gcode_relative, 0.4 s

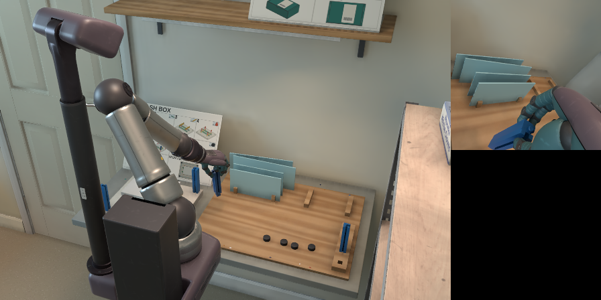R 513 64 213, 20 -1 -98, 72 -68 15, 16, tips 16 33 123, 23 64 125, 5 64 125, -10 43 56, -22 42 51. Base. Camera -816 -474 1202, 80 30 -53, 35 -94 -1

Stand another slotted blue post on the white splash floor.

G91 G1 X22.3 Y107.7 Z9.8 A0.4 B-3.1 C12.5 S1.4
